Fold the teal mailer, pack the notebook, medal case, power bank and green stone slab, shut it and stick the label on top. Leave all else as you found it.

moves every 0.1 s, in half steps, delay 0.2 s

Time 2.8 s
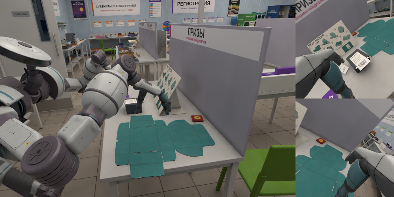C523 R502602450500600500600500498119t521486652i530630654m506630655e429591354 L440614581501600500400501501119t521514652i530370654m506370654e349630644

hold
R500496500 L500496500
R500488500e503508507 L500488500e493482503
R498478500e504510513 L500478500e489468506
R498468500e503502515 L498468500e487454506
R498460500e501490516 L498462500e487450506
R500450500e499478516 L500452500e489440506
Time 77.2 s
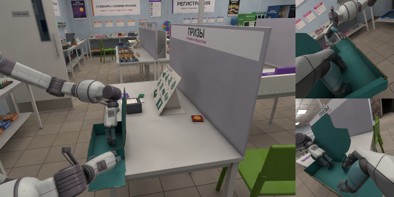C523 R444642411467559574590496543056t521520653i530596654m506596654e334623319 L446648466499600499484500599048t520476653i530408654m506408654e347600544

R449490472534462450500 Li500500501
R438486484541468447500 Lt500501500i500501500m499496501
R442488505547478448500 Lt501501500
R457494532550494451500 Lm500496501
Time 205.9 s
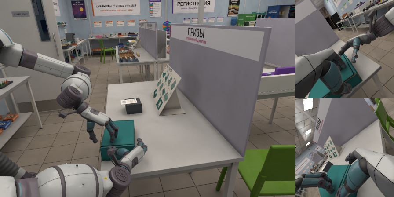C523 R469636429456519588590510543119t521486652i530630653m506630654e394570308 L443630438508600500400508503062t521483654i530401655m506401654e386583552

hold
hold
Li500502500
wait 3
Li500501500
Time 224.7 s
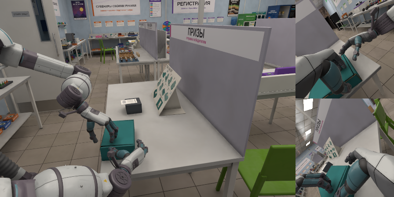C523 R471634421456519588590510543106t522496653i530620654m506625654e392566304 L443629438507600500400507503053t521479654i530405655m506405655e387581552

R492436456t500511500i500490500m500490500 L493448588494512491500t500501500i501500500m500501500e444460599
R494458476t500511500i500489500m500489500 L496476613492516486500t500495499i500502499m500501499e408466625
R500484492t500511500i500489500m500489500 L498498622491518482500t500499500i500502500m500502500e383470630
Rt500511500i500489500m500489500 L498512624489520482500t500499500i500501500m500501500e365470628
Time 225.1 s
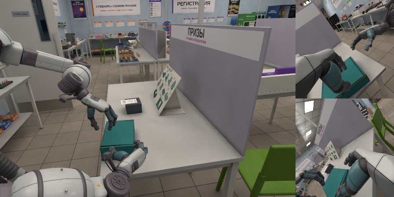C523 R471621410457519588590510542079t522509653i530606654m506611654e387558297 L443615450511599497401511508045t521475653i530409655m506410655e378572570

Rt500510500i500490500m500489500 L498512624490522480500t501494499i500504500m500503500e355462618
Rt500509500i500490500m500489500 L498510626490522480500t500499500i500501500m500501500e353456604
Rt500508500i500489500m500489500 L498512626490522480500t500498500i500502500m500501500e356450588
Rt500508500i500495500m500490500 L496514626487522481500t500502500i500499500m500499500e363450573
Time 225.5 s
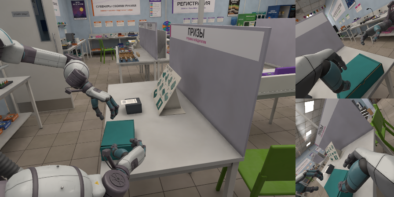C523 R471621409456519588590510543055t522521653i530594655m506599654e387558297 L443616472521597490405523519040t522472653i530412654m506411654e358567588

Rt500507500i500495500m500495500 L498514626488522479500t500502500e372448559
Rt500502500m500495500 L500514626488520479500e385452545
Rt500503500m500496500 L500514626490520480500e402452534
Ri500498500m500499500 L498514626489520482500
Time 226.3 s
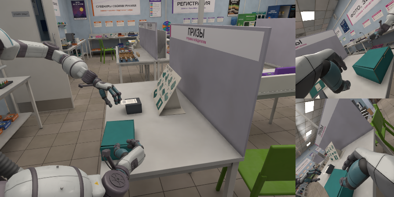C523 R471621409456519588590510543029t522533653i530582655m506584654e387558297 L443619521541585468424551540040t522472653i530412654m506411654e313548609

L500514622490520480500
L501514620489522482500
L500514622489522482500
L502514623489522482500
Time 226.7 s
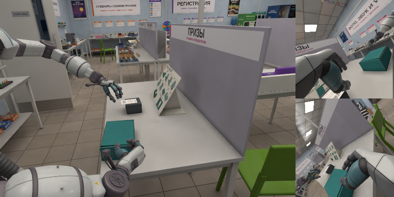C523 R471621409456519588590510543028t522534653i530582655m506583654e387558297 L444620549548575454441566546040t522472653i530412654m506411654e309546610

L502512615491520482500
L504508572494512489500
hold
L503502496
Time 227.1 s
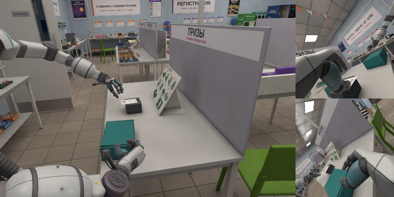C523 R471621409456519588590510543028t522534653i530583655m506583654e387558297 L444622572549565442458576549040t522472653i530412654m506411654e314552608

hold
L500500498
hold
R500500502
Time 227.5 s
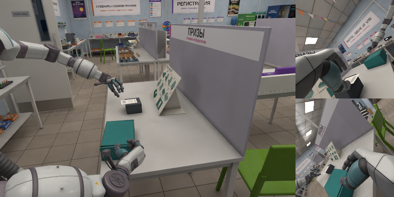C523 R471621409456519588590510543028t522534653i530583655m506583654e387558297 L444622573549564441458577549040t522472653i530412654m506411654e315552608

R500500502
R498500502
hold
hold
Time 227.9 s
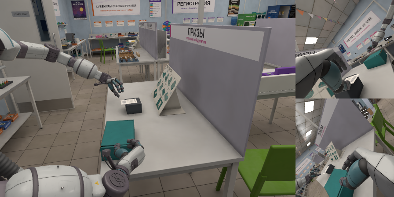C523 R471621409456519588590510543028t522534653i530583655m506583654e387558297 L444622573549564442458576549040t522472653i530412654m506411654e315552608

hold
L511518486500502500500
L522534472
R502502500 L528544463500502500500
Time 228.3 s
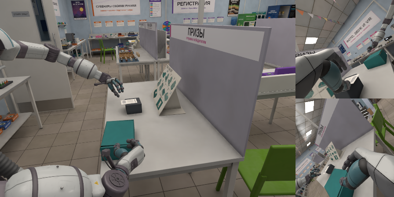C523 R471621410456519588590510543028t522534653i530583655m506583654e387558297 L444622573549564442458576549040t522472653i530412654m506411654e315552608

L527538469500502500500
L520530473
L514522480
L506512489
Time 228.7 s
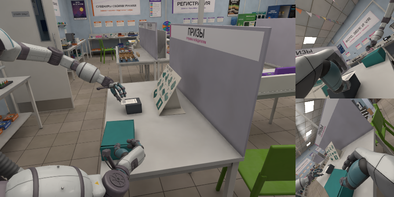C523 R471621410456519588590510543028t522534653i530583655m506583654e387558297 L450630566548564440459577550040t522472653i530412654m506411654e321558606

L503504496
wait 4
L498500500
hold
hold
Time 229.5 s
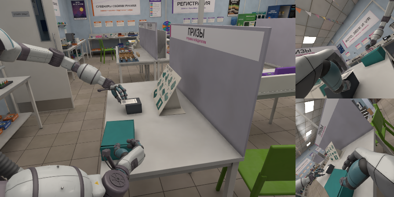C523 R471621410456519588590510543028t522534653i530583655m506583654e387558297 L451632564548564441459577550040t522472653i530412654m506411654e323560605

hold
Lt500497500i500502500m500503500
Lt500496500i500504500m500505500
hold
Lt500497500i500504500m500505500
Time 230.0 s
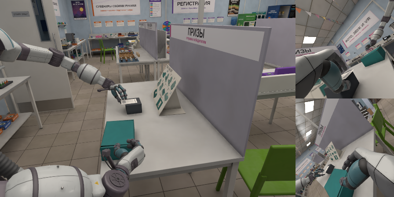C523 R471621410456519588590510543028t522534653i530583655m506583654e387558297 L451632564548564441459577550036t522470653i530414654m506414654e323560605

Lt500497500i500504500m500505500
Li500504500m500505500
Lt500497500i500504500m500505500
Lt500497500i500504500m500505500
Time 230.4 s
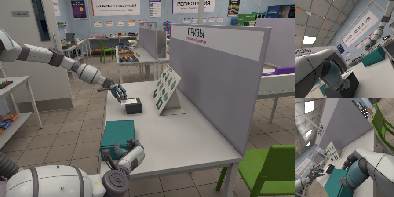C523 R471621410456519588590510543028t522534653i530583655m506583654e387558297 L451632564548564441459577550027t522467653i530419654m506420654e323560605

Lt500497500i500504500m500505500
Lt499497500i500504500m500505500
Lt499497500i500504500m500505500
Lt500496500i500504500m500505500
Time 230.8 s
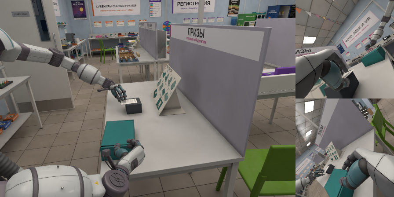C523 R471621410456519588590510543028t522534653i530583655m506583654e387558297 L451632564548564441459577550018t522463653i530424654m506427655e323560605

Lt500496500i500504500m500505500
Lt500496500i500504500m500505500
Lt500496500i500505500m500504500
Lt500496500i500505500m499500500
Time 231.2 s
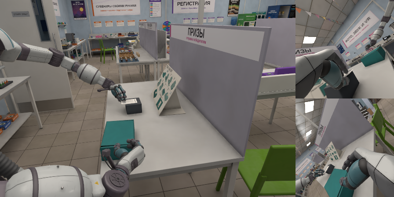C523 R471621410456519588590510543028t522534653i530583655m506583654e387558297 L451632564548564441459577550009t521459653i530429655m506432655e323560605

L500500500t500495500i500505500
Lt500495500m500500499
Lt500498499i500502499m500504498
Lt501494498i500504498m501506498
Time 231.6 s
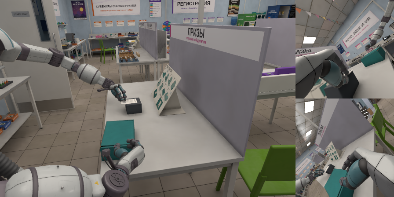C523 R471621410456519588590510543028t522534653i530583655m506583654e387558297 L450632564548564440459577550002t521456653i530434655m505432655e323560605

Lt501489496i499507497m501507497
Lt501488496i499507497
Li499508497m500507497
hold
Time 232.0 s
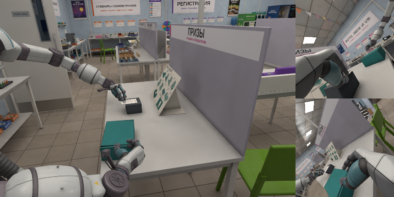C523 R471621409456519588590510543028t522534653i530583655m506583654e387558297 L451632564548564440459577550000t521453652i529435654m506433655e323560605

R500500500
Li500507497
hold
L500500502m501507497
L500490502e499486504
L500476502
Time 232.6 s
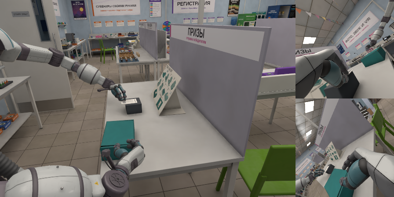C523 R471621409456519588590510543028t522534653i530583655m506583654e387558297 L451632564548564440460577550000t521453652i529436654m506433655e323560605

L497464504
L497456504
L497446504
L499438504
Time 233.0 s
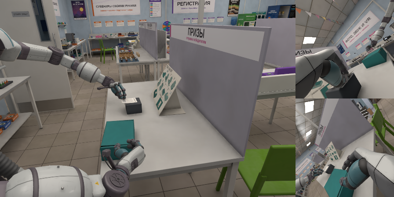C523 R471621410456519588590510543028t522534653i530583655m506583654e387558297 L450627565548564441459576550000t521452652i529436654m506435654e322557606

L499434504
L498436502
L497434504
L497440504
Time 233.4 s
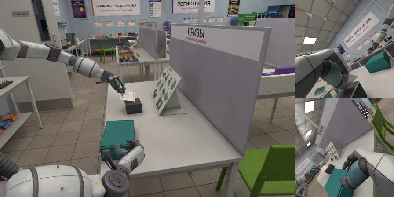C523 R471621410456519588590510543028t522534653i530583655m506583654e387558297 L450615565548565441459576550000t521452652i529436654m506436654e318551608

L499460504
L500484500
hold
hold
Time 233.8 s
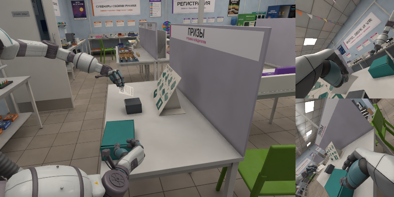C523 R471621409456519588590510543028t522534653i530583655m506583654e387558297 L449605566548565441459576550000t521452652i529436654m506436654e314546609

hold
R504488513488486479500 L499502455498502498500
R505476527477472461500 L499502410496504497500
R509464538471464451500 L499504382495504495500e509510498
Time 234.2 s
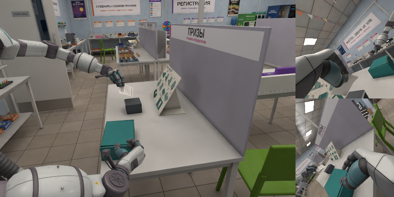C523 R471621410455523586589508545028t522534653i530583655m506583654e388557298 L450605563548564440460577550000t521452652i529436654m506436654e314547609

R507470536469464451500 L500504384493504495500e513512496
R505468536467464451500 L498504384493504496500
R505466536469464451500 L498502384494504497500
R503468537469464451500 L496502385495504495500
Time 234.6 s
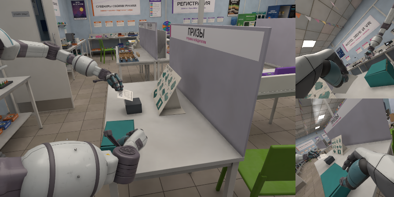C523 R472617416449551569577492563028t522534653i530583655m506583654e395551301 L450605543548561437463580548000t521452652i529436654m506436654e316549609

R501472537469464451500 L496504385495504495500
R501470539469464451500 L498504385494504497500
R499472536469464451500 L500502386494504497500
R499472536469464451500 L498502384493504495500e536540481
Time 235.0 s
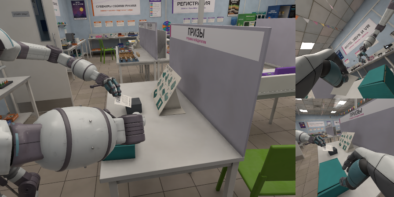C523 R473611423460583539551485585028t522534653i530583655m506583654e404538307 L449606516548557433467582546000t521452652i529436654m506436654e321556606

R497472536469464451500 L498502384493504495500e537544477
R497474538469464451500 L498504385494504497500
R495476536470466453500 L498504385494504497500
R495484526478476465500 L498504385495504495500
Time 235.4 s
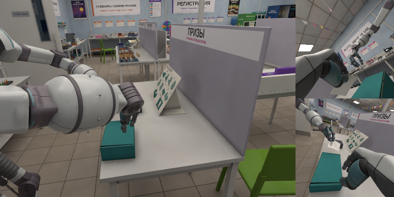C523 R473607428481597515528491596028t522534653i530583655m506583654e408529312 L449606495548553430470585544000t521452652i529436654m506436654e327563603

R497488514488486479500 L498502385495504495500
R499496504494494491500 L498502385494504497500
R500500500 L499502390494502497500
L500502429496502497500
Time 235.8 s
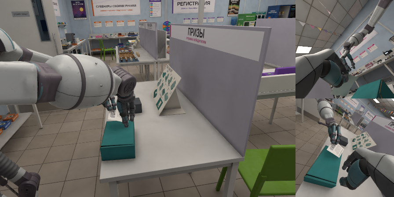C523 R474604432501600500511500599028t522534653i530583655m506583654e412519316 L448607472547549427473587542000t521452652i529436654m506436654e335575596

L499500473
hold
hold
hold
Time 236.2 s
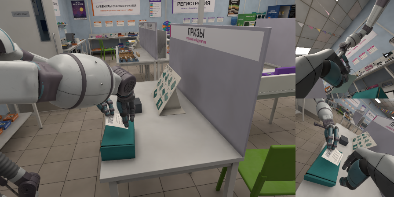C523 R474604432502600500511500599028t522534653i530583655m506583654e412518317 L448607460546547425475588540000t521452652i529436654m506436654e340584589

hold
hold
R500500498 L502502500
hold
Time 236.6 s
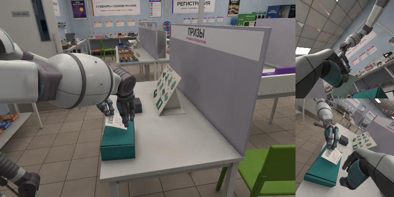C523 R474604432502600500511500599028t522534653i530583655m506583654e412519317 L448607460546547425475588540000t521452652i529436654m506436654e339584589

hold
L500500498
hold
hold
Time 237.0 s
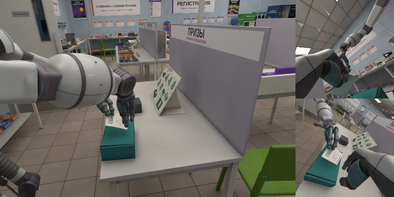C523 R474604432502600500511500599028t522534653i530583655m506583654e412519317 L448607460546547425475588540000t521452652i529436654m506436654e340584589

R491522523 L498526502
R485542546500498500500 L498552502
R478558561e530512543 L498572502e497528485
R482554562e530508545 L502564502e499526485
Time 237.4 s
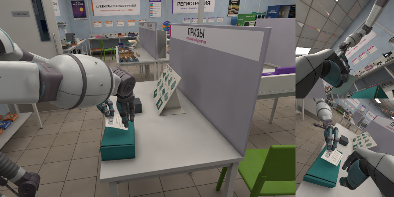C523 R472608436502600500511500599028t522534653i530583655m506583654e414520320 L448612460546547425475588540000t521452652i529436654m506436654e339586588

R480554559 L498556500500498500500e499522485
R479554557 L498542498
R479554555 L498534498
R482556549 L500532500
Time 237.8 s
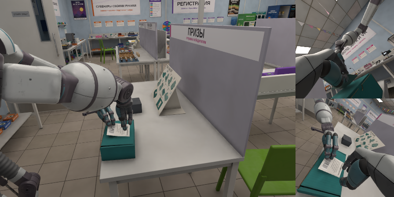C523 R469618446501600499510501599028t522534653i530583655m506583654e419521327 L448623460547547425475588540000t521452652i529436654m506436654e339590586

R488556532 L500520500
R495550513
R498540502 L500500500
R500530498
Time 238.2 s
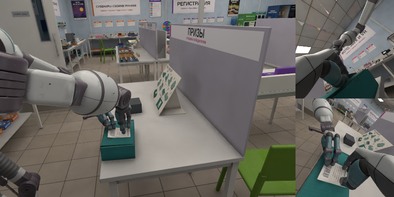C523 R466630455501600499510501599028t522534653i530583655m506583654e424527336 L448628460547547425475588540000t521452652i529436654m506436654e339592584

hold
R500520498
hold
hold
